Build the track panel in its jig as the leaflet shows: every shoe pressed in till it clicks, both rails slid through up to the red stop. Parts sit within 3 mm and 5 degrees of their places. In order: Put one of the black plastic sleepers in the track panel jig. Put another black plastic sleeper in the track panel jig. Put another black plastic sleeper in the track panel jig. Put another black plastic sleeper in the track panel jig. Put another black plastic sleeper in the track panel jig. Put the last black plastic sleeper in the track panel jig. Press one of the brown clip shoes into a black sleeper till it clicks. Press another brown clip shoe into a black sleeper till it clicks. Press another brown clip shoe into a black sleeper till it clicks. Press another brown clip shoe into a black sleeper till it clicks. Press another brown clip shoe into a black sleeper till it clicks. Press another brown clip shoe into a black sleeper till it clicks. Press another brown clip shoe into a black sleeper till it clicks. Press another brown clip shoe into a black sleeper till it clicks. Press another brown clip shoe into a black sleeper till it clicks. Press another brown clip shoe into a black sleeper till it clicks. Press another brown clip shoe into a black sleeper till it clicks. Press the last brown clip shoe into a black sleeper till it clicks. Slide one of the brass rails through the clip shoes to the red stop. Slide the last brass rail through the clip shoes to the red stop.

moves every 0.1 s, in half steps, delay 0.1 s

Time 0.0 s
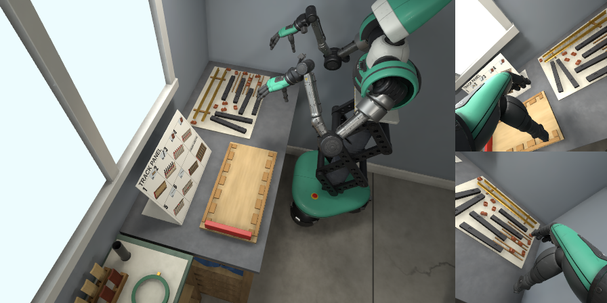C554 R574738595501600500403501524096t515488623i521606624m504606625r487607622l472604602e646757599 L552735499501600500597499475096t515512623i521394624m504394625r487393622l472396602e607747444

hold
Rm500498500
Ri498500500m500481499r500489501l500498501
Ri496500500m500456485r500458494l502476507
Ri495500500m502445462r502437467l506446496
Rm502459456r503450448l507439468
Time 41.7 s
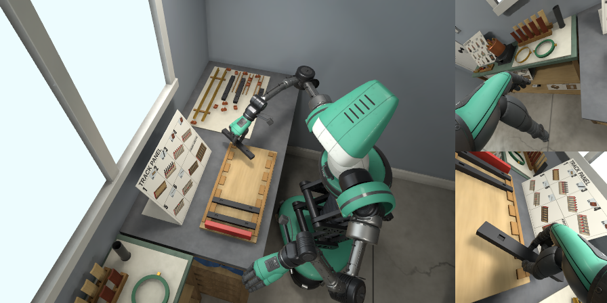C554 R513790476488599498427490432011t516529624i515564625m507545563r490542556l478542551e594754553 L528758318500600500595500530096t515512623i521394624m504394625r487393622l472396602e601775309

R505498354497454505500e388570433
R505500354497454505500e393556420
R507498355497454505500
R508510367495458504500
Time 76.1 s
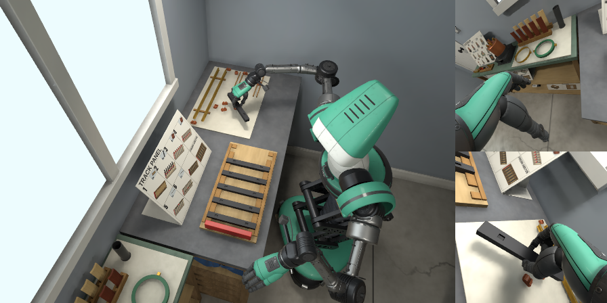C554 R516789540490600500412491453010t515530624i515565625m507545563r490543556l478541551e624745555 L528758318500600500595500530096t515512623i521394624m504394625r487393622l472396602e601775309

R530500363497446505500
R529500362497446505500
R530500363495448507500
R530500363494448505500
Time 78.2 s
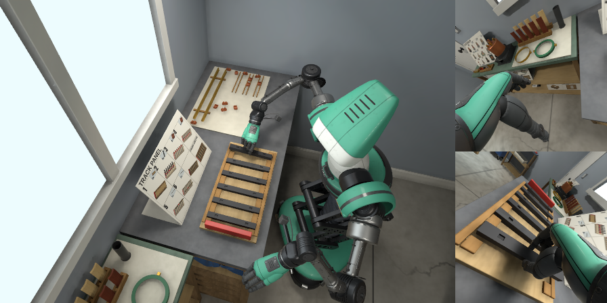C554 R529801475488598484474482405010t515530624i515565625m507545563r490543556l478541551e606751556 L528758318500600500595500530096t515512623i521394624m504394625r487393622l472396602e601775309

R508504498499498494500
R502510501497498486500
R497512505497500483500
R499508512500502490500
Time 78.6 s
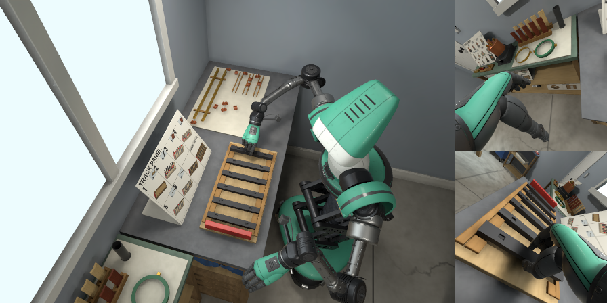C554 R531803475492598484474482405010t515530624i515565625m507545563r490543556l478541551e605751555 L529758318500600500595500530096t515512623i521394624m504394625r487393622l472396602e601775309

R502502511511502495500
R501504503522502496500
R497506493526502494500
R496506495521502495500t501511497i502485496
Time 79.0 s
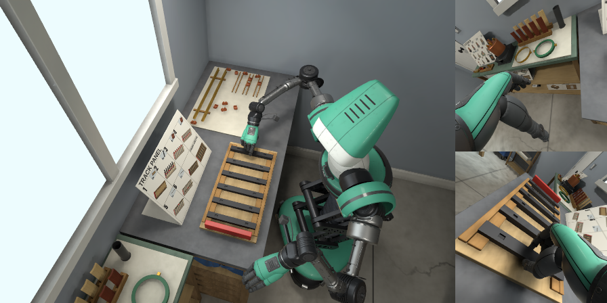C554 R531804477498599489472489405009t516532624i515566625m507545563r490543556l478541551e602752555 L529758318500600500595500530096t515512623i521394624m504394625r487393622l472396602e601775308

R497502498511500498500
R498500499
hold
hold
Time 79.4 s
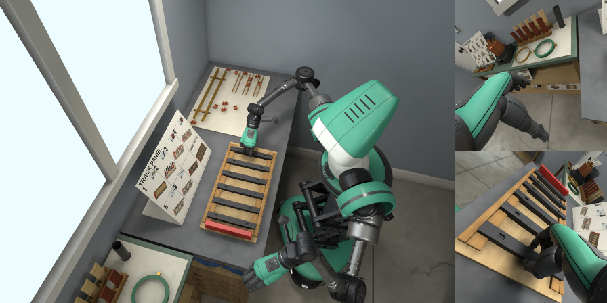C554 R530805476500600499472499404009t516531624i515566625m507545563r490543556l478541551e598753554 L529758318500600500595500530096t515512623i521394624m504394625r487393622l472396602e601775309

Rt501509497i502489497
R500498500t500503499i500496499
R500496500t500499500i500501500
Rt500499500i500502500
R500494500t500499500i500502500
R500492500t500498500i500502500
R500484500t500494500i500505500m500500502r500499501l500499501
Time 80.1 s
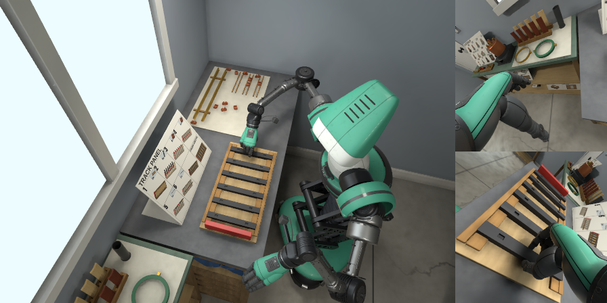C554 R530805476500600499472499404013t516529624i515568625m507545563r490543556l478541551e598753554 L528758318500600500595500530096t515512623i521394624m504394625r487393622l472396602e601775309

R502476501t500494500i500504500m500499506r500499502l500499504
R499462504r500498506l500499503
R497452512501502498500m500500506r500499504l501499506
R489442527501514498500t500499500m499500506r500497504
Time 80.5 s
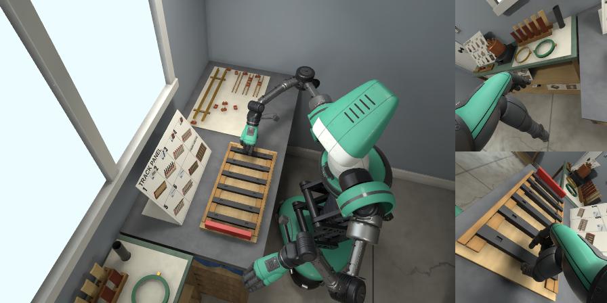C554 R530800476500600499472499404020t516523624i515572625m507544568r490542559l478540554e598753554 L528758318500600500595500530096t515512623i521394624m504394625r487393622l472396602e601775309

R484442542500528500500r500498504l501499504
R477460555500546500500
R474482562500558500500m500500501e546494507
R472498566501564498500r500501501
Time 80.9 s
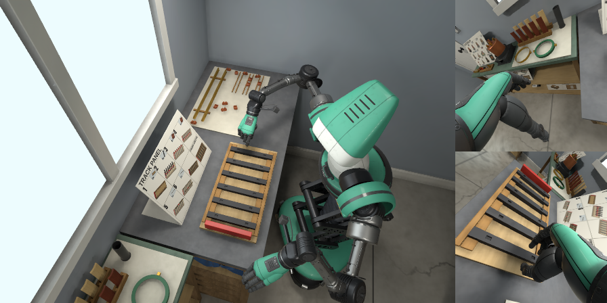C554 R527790484500600499455499411021t516522624i515573625m506544573r490539564l479539559e603751555 L528758318500600500595500530096t515512623i521394624m504394625r487393622l472396602e601775309

R472500566500566500500r500501501
R472500566500566500500r500501501
R472498566500566500500
R472498566503566499500r500500501
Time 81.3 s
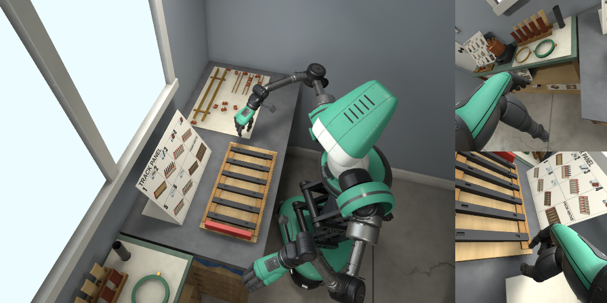C554 R521790497501600499420500440021t516522624i515573625m506543574r490540565l479539559e611749556 L528758318500600500595500530096t515512623i521394624m504394625r487393622l472396602e601775308

R472500566503566499500
R471500567500566500500
R471498567500566500500
R472500566501566498500
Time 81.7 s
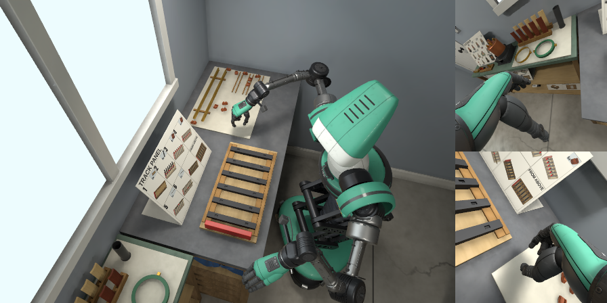C554 R516789511501600499402501482021t516522624i515573625m506543574r490540566l479539559e614748556 L528758318500600500595500530096t515512623i521394624m504394625r487393622l472396602e601775309

R472500563501564498500
R471500565501566498500
R472500566501566498500
R472500566501566498500
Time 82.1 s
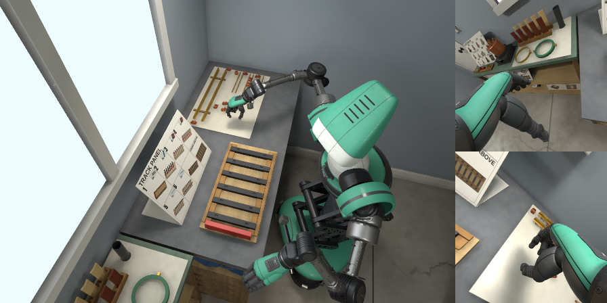C554 R510789524502600498404502527021t516522624i515573625m506543574r490540566l479539559e610748556 L528758318500600500595500530096t515512623i521394624m504394625r487393622l472396602e601775309

R472500566501566498500
R471500565501566498500
R471500565501566498500
R472502566501566498500
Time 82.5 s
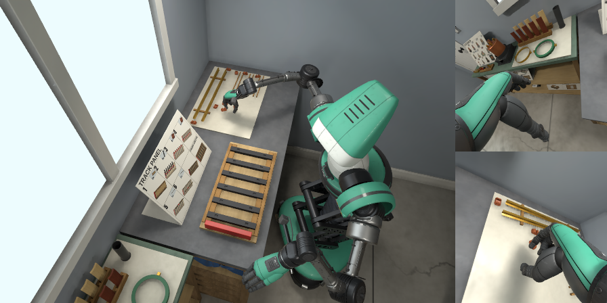C554 R504789538501600498426503567021t516522624i515573625m506543574r490540566l479539559e601751555 L528758318500600500595500530096t515512623i521394624m504394625r487393622l472396602e601775309

R473504564500564500500
R474514560498556499500
R476526554499544497500e457510485
R483534539501526498500
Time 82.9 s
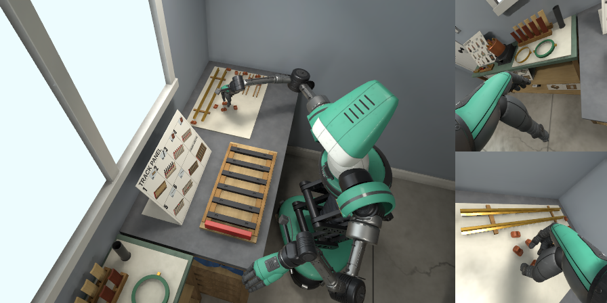C554 R499790551500600496461503592021t516522624i515573625m506543574r490540566l479539559e590755552 L528758318500600500595500530096t515512623i521394624m504394625r487393622l472396602e601775309

R489528524
R498520511
hold
hold
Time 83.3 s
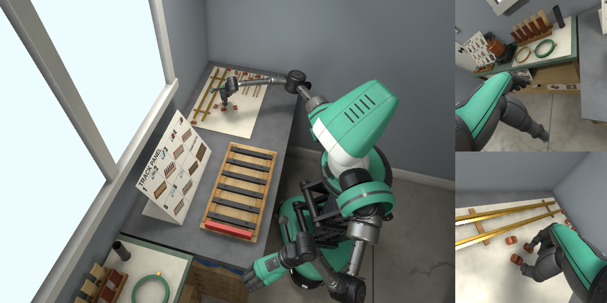C554 R496796556501600497472503596021t516522624i515573625m506543574r490540566l479539559e587756551 L528758318500600500595500530096t515512623i521394624m504394625r487393622l472396602e601775309

hold
hold
R500514500499500497500t500502500i500498500
R499528497t500501500
R499538497501500496500t500506499i500494499m500500499r500500498l500500499
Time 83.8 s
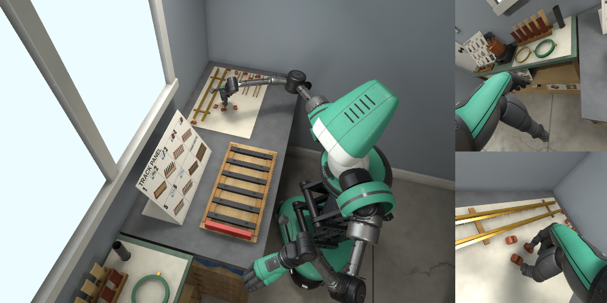C554 R496797557501600497472503596021t516522624i515572625m506543574r490540566l479539559e587756551 L528758318500600500595500530096t515512623i521394624m504394625r487393622l472396602e601775309

R499538497t499502500i499497500m500500501r500501500l500500501
R500534500t500503500i500497500m500500501l500501500
R500526500t500499501i500500501r500500501l500500501
R500518500t500501500i500497500
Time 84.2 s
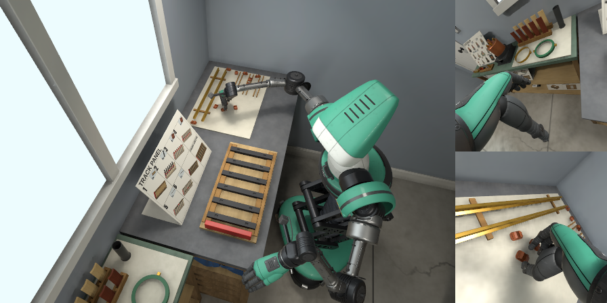C554 R496804556503600497472504596015t515526624i515569625m506543574r490541566l479539560e586757551 L528758318500600500595500530096t515512623i521394624m504394625r487393622l472396602e601775309

R501512498t500499500i499500500
R501506498
Ri500501500
hold
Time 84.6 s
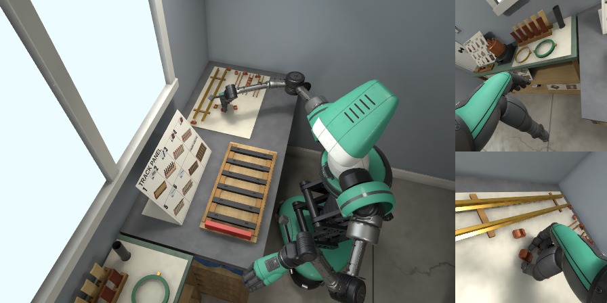C554 R496807556503600497472504596015t515526624i515568626m506543574r490540566l478539560e586758551 L528758318500600500595500530096t515512623i521394624m504394625r487393622l472396602e601775309

hold
Rt500504500i500495500
hold
Rt500504500i500494500
Rt499503500i500494500
Rt500503500i501494500
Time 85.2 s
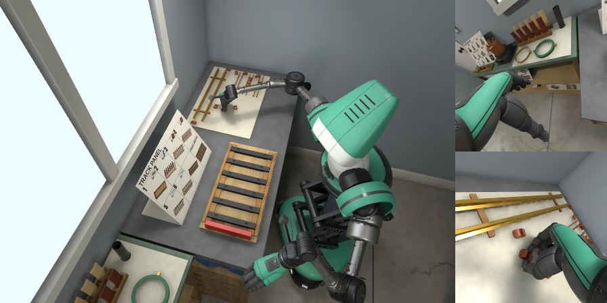C554 R496807556503600497472504596010t515529624i515564626m506543574r490540566l478539560e586758551 L528758318500600500595500530096t515512623i521394624m504394625r487393622l472396602e601775309

Rt500503500i501494500
Rt501500500i500497499
R500500500t501504499i501494498m500500499r500500499l500500499
Rt501507498i501493497m500500497r500500497l501500497
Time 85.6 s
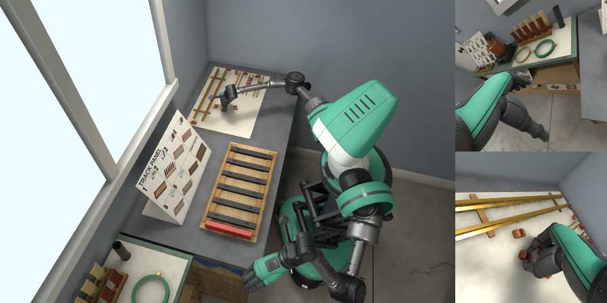C554 R496807556503600497472503596006t515530624i516559626m506543574r490540566l478539560e586758551 L528758318500600500595500530096t515512623i521394624m504394625r487393622l472396602e601775309

Rt500508498i501492498
R500498500t500508498m500500497r500500497l501501497
R500494500t500504499i501496499m500500497r500500497l500500497
R500488500m500500497r500500497l500500498
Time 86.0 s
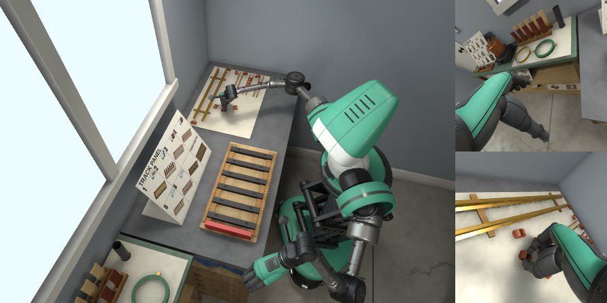C554 R496807556503600497472504596004t515531624i516557625m506543571r490540563l479539557e586758551 L528758318500600500595500530096t515512623i521394624m504394625r487393622l472396602e601775309

R500482500m500500497r500501498l500501498
R500478500t501505499i500495498m500500497
R502476501
R502468497
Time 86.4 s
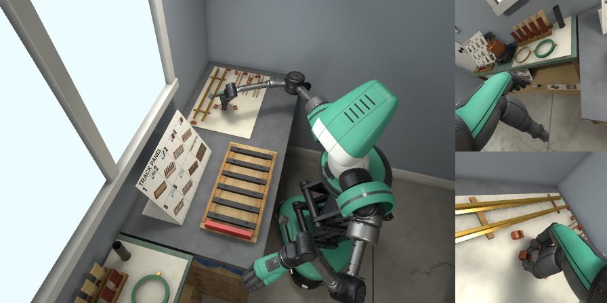C554 R496804556503600497472504596005t515531624i516557625m506544568r491541560l479540554e586758551 L528758318500600500595500530096t515512623i521394624m504394625r487393622l472396602e601775309

R503456492
R506444480500492500500
R509438465501480498500
R513450453503464499500
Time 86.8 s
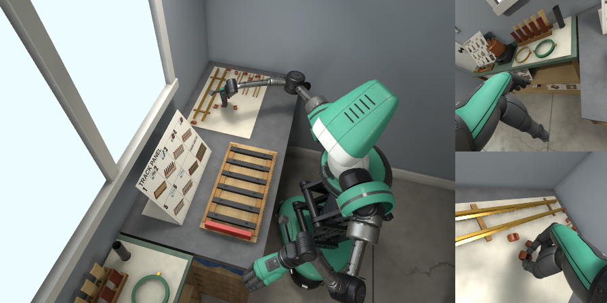C554 R497796554503600497470504595005t515531624i516557625m506544567r491541560l479540554e586756551 L528758318500600500595500530096t515512623i521394624m504394625r487393622l472396602e601775309

R514472444504448501500
R516492441504438501500t501506499r499501499
R516500438503434502500t501507498i501494498
R516500438503432502500t501509498i501493498m500501498r499501498l500501499
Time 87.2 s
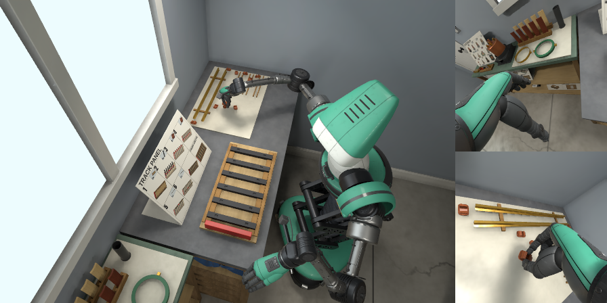C554 R499789544503600501441501581005t515531624i516557625m506544567r490541560l479540554e592754553 L528758318500600500595500530096t515512623i521394624m504394625r487393622l472396602e601775309

R517500436503432502500t501510498i501492498r500501498l500501498
R517498436502434504500t501510497i502490497m500501497r500501498
R516498438502434504500t501511497i502489496r500501498l500500498
R517500439501434506500e537494506
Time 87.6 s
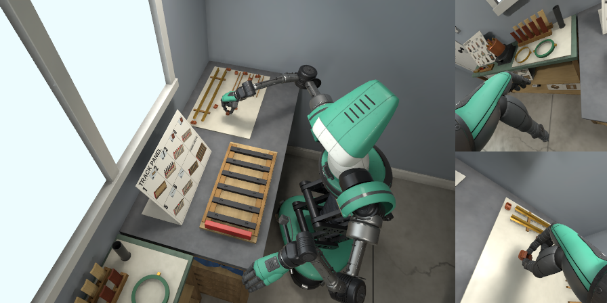C554 R502789531500600505411498546004t516532624i516557626m506545565r490542558l478542552e601751555 L528758318500600500595500530096t515512623i521394624m504394625r487393622l472396602e601775309

R517500439499432504500m500500499
R517500439499432504500
R514500440499434504500
R514500440499434504500
